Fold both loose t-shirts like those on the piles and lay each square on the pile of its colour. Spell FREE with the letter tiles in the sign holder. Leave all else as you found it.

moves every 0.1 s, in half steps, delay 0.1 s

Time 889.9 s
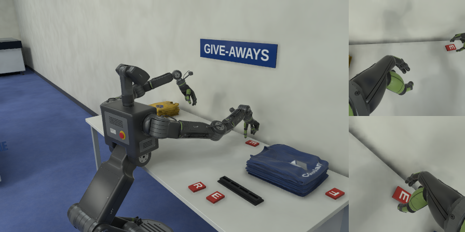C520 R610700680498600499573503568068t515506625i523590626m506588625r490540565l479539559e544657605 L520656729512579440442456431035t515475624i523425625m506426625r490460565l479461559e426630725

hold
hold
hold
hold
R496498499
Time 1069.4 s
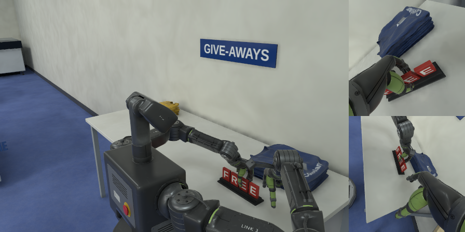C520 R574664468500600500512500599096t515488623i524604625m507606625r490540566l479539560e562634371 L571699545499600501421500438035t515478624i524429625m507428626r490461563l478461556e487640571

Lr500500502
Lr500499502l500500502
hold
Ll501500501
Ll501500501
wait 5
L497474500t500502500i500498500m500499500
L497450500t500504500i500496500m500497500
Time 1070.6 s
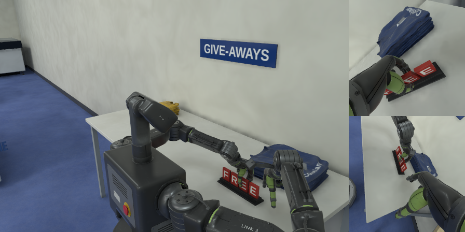C520 R574664468500600500512500599096t515488623i524604625m507606625r490540566l479539560e562634371 L570699545499600501421499438035t515478624i524429625m507428626r490460566l479461559e487640571

L497442500m500497500
L497452500t500504500i500496500m500496500e496474502
L497456500e497470500
L497460500t500504500i500496500m500496500
L495464504500502500500
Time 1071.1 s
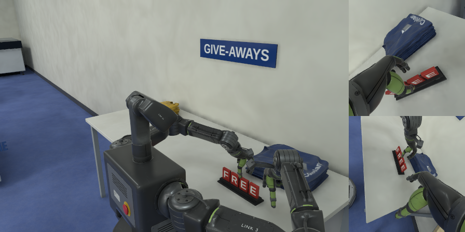C520 R574664468500600500512500599096t515488623i524604625m507606625r490540566l479539560e562633371 L570686545499600501421500438045t515483624i524423625m507423626r490460566l479461559e487634572

L492466504498504499500t500505500i500495500m500495500
L485466507
L478468509500504500500t500505500i500496500m500496500
L472468511i500497500m500497500
L468470514500504500500t500504500i500496500m500496500
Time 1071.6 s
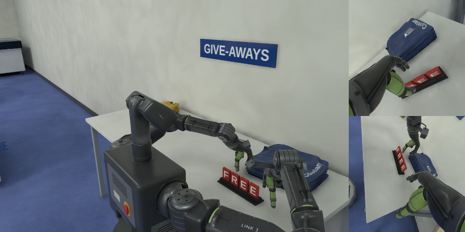C520 R574664468500600500512500599096t515488623i524604625m507606625r490540566l479539560e562633371 L567677546499600500419500441058t515490624i524417626m507417626r490460566l479461559e484630573

L465472514500504500500
L464472516500504500500t500505500i500495500m500495500
L463472517498504499500
L460476518498504499500t501505500i500496500m500495500
L460478518500504500500i500497500
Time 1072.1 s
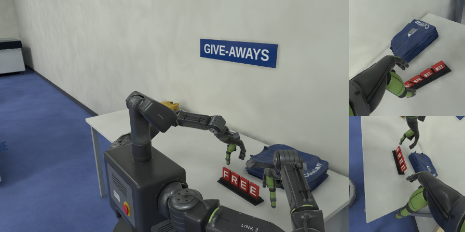C520 R574664468500600500512500599096t515488623i524604625m507606625r490540566l479539560e562633371 L558670550500600500418500443070t515496624i524411626m507411626r490460566l479461559e475627579

L463476517t500504500i500496500m500496500e461486516
L461476516500504500500t500503500
L458478516t500505500i500496500m500496500
L453480520500504500500t500503500
L451480523500504500500t500504500i500495500m499495500
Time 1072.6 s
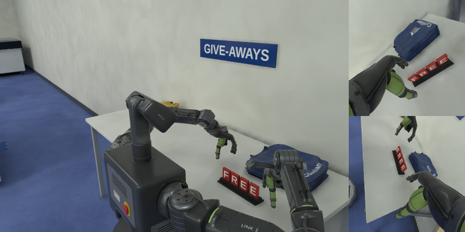C520 R574664468500600500512500599096t515488623i524604625m507606625r490540566l479539560e562633371 L548665554500600500416500446083t515502624i524405626m507405626r490460566l479461559e464625583

L448480524500504500500
L446480523500504500500t500504500i500496500m500496500
L448480524499504502500
L450482520499504502500t500504499i499497499m500496499
L454484518500504500500
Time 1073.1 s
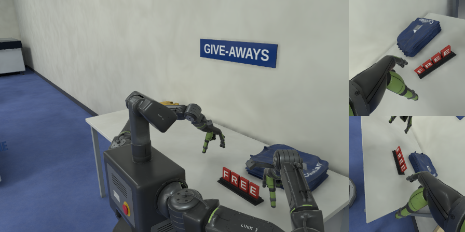C520 R574664468500600500512500599096t515488623i524604625m507606625r490540566l479539560e562633371 L534660561500600500414500449094t515508624i524398626m506399626r490460566l479461559e449625587

L460486518500504500500t500504499i500496499m500495500
L467488515500504500500
L475490511
L485494504502502501500
hold
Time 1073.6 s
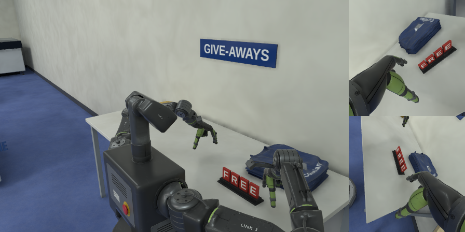C520 R574664468500600500512500599096t515488623i524604625m507606625r490540566l479539560e562633371 L525657565501600500412500452096t515512623i524394624m506393625r490460566l479461559e438626588

hold
hold
R498498499
hold
hold
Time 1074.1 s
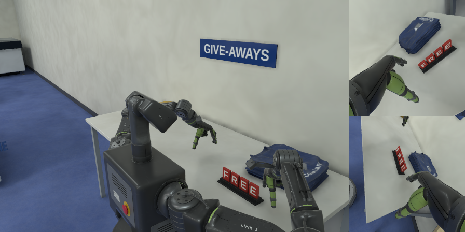C520 R574664468500600500512500599096t515488623i524604625m507606625r490540566l479539560e562633371 L525657564500600500412500452096t515512623i524394624m506393625r490460566l479461559e437626588

hold
hold
hold
hold
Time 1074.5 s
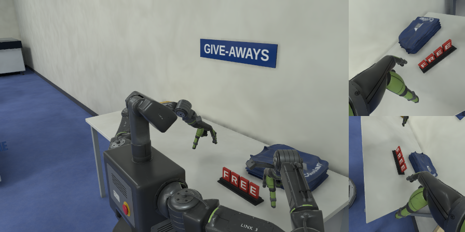C520 R574664468500600500512500599096t515488623i524604625m507606625r490540566l479539560e562634371 L525657565500600500412500452096t515512623i524394624m506393625r490460566l479461559e437626588

hold
hold
hold
hold
hold
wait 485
done
